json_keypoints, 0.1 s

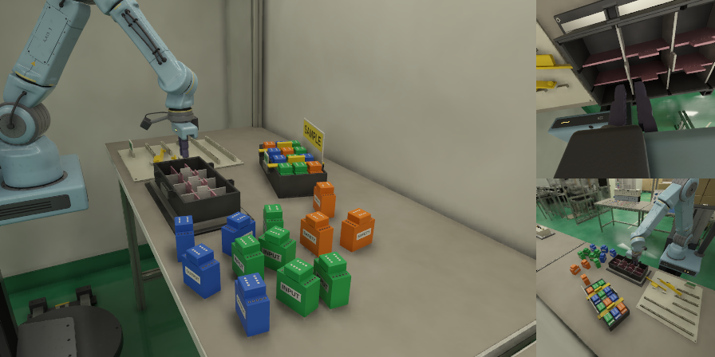R 440 -220 115, 0 0 -100, 0 -100 0, 12. Base. Camera 166 -1208 441, 45 81 -38, 88 -48 1
{"arm": {"points": [439.6, -219.5, 235.5, 439.7, -204.1, 115.4, 439.6, -236.1, 115.6]}, "base": [0.0, 0.0, 0.000]}

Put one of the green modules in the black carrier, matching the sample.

{"arm": {"points": [439.8, -220.1, 235.3, 439.7, -204.6, 115.2, 439.6, -236.6, 115.3]}, "base": [0.0, -12.9, 0.000]}
